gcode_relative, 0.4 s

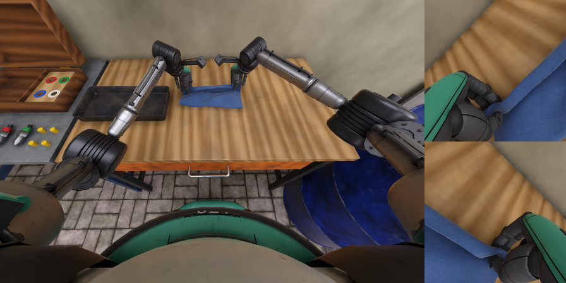R 649 -103 833, -11 -2 -99, 99 10 -11, 0, tips 14 46 121, 19 59 125, 4 58 124, -13 53 122, -28 56 109. L 627 111 835, -13 1 -99, -99 10 13, 0, tips 15 -47 121, 23 -58 125, 5 -57 124, -12 -54 122, -28 -56 109. Base. Head 0 54. Camera 121 0 1285, 48 0 -88, 0 -100 0

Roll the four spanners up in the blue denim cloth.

T1 G91 G1 X2.6 Y0.1 Z-2.4 A0.0 B-0.9 C0.0 S0.0
T2 G91 G1 X2.6 Y-0.1 Z-2.2 A0.0 B-0.9 C0.0 S0.0
